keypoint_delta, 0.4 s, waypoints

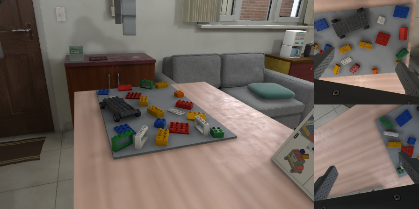R -48 22 432, 0 100 0, -9 0 100, 110. L -125 25 835, 0 100 0, -1 0 100, 110. Base. Camera 1184, 1 38 92, 100 -2 0

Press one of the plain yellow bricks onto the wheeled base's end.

R500500500 L500500500 B500500476
